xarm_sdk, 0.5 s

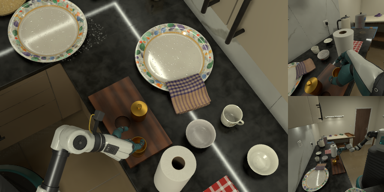R 460 -465 165, 73 -9 -68, -13 -99 -1, 34, tips 15 13 124, 15 81 125, 6 44 74, -10 41 65, -21 39 59. Camera 74 -640 1404, 39 16 -91, 51 -86 6
arm.set_servo_cartesian([460.4, -465.0, 165.4, -179.0, -47.4, -8.1])
arm.set_gripper_position(304)
arm.move_thumb(15.2, 13.0, 124.2)
arm.move_index(15.0, 80.7, 125.4)
arm.move_middle(6.3, 43.8, 73.8)
arm.move_ring(-9.8, 40.5, 65.1)
arm.move_little(-21.2, 38.9, 58.6)

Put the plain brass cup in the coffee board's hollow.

arm.set_servo_cartesian([424.9, -482.6, 155.7, -179.6, -48.4, -7.6])
arm.set_gripper_position(307)
arm.move_thumb(15.4, 12.5, 124.3)
arm.move_index(14.9, 81.1, 125.6)
arm.move_middle(6.3, 43.8, 74.2)
arm.move_ring(-9.8, 40.5, 65.9)
arm.move_little(-20.8, 39.0, 58.7)
